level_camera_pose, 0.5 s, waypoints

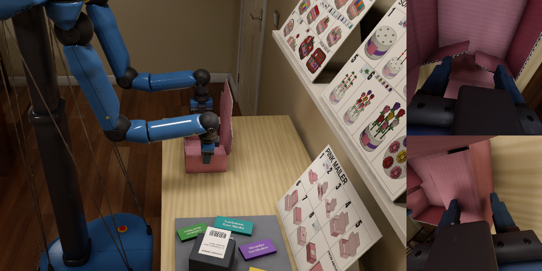R 24 964 1371, -3 91 41, 6 42 -91, 53. L 4 960 1599, 1 100 0, -100 1 -7, 74. Base. Camera 1049, 1 54 84, 100 -1 0
R506741593497591541506542409053 L501740650501600500400501493074 B500500500

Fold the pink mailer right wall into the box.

R506748594511599512508511401038 L500743650500600500400500492075
